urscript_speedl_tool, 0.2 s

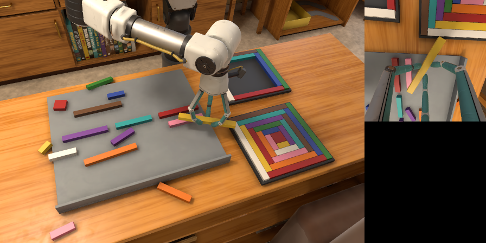R 103 708 580, -1 100 0, -13 0 -99, 28, tips 0 -17 201, 19 11 201, -19 11 200. Base. Camera 776, 3 78 63, 100 -4 0

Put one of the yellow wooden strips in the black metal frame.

speedl(in_tool([0.026, -0.146, 0.001, 0.02, -0.02, 0.72]), a=5)
rq_move(236)
set_thumb([0.000, 0.000, 0.000])
set_index([0.000, 0.000, 0.000])
set_middle([0.000, 0.000, 0.000])
set_base([0.000, 0.000, 0.00])
